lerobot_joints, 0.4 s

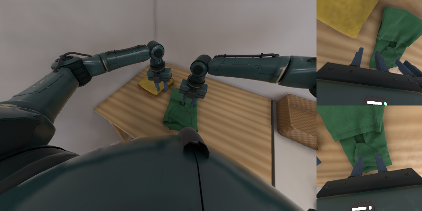R joints 94 18 -108 88 95 -73 74, 472 -46 853, -1 1 -100, -10 -100 -1, 34. L joints 76 29 -80 83 84 -84 47, 520 102 866, -1 -18 -98, -8 -98 18, 35. Torso joints 357. Base. Head 14 53. Camera 101 18 1277, 59 15 -79, 25 -97 0
{"right_j1.pos": 93.8, "right_j2.pos": 18.3, "right_j3.pos": -108.0, "right_j4.pos": 88.3, "right_j5.pos": 94.8, "right_j6.pos": -73.1, "right_j7.pos": 74.3, "right_grip.pos": 31, "left_j1.pos": 75.9, "left_j2.pos": 29.2, "left_j3.pos": -79.7, "left_j4.pos": 82.5, "left_j5.pos": 84.2, "left_j6.pos": -84.1, "left_j7.pos": 47.3, "left_grip.pos": 32, "t1.pos": 356.6, "forward.pos": 0.0, "left.pos": 0.0, "turn_left.pos": 0.0, "pan.pos": 14.2, "tilt.pos": 52.6}

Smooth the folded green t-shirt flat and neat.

{"right_j1.pos": 92.9, "right_j2.pos": 22.7, "right_j3.pos": -107.4, "right_j4.pos": 85.2, "right_j5.pos": 94.9, "right_j6.pos": -73.0, "right_j7.pos": 66.6, "right_grip.pos": 31, "left_j1.pos": 76.6, "left_j2.pos": 24.0, "left_j3.pos": -81.8, "left_j4.pos": 77.9, "left_j5.pos": 81.5, "left_j6.pos": -85.4, "left_j7.pos": 48.3, "left_grip.pos": 32, "t1.pos": 356.5, "forward.pos": 0.1, "left.pos": 0.1, "turn_left.pos": 0.0, "pan.pos": 14.2, "tilt.pos": 52.6}
